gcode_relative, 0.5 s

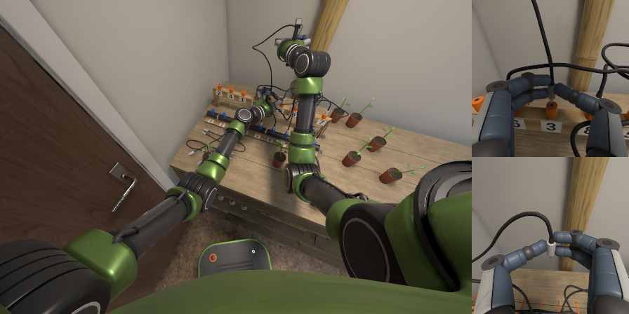R 786 -323 1252, 88 -43 -18, -42 -90 8, 6, tips 0 -12 129, 12 11 130, -12 12 130. L 764 -261 1042, 90 -42 -5, -43 -90 -9, 4, tips 0 13 128, 12 -8 131, -12 -8 131. Base. Camera 103 -11 1608, 50 -7 -86, -13 -99 0

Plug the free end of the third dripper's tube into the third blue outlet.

T1 G91 G1 X0.0 Y0.0 Z0.0 A0.0 B0.0 C0.0 S0.0
T2 G91 G1 X-0.4 Y0.1 Z4.0 A0.0 B0.0 C0.0 S0.0
T2 M100 (thumb) 0.0 1.0 0.5
